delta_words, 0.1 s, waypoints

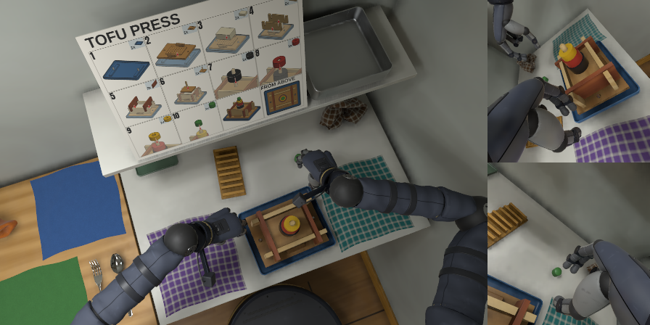R 185 1000 277, 1 100 0, -33 1 94, 46, tips 15 17 124, 24 77 126, 7 77 125, -10 40 66, -21 39 60. L -29 1017 112, 0 100 0, -90 0 -44, 26, tips 15 -27 124, 24 -67 126, 7 -67 125, -10 -40 66, -22 -39 59. Base. Camera 1180, 1 96 30, 100 -1 0

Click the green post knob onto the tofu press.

R right 6 down 17 away 28 tipaway 1 tipright 1 open 1t500500500i500500500m500500500r500500500l500500500 L right 1 close 1t500500500i500500500m500500500r500499499l500500500 B499500500
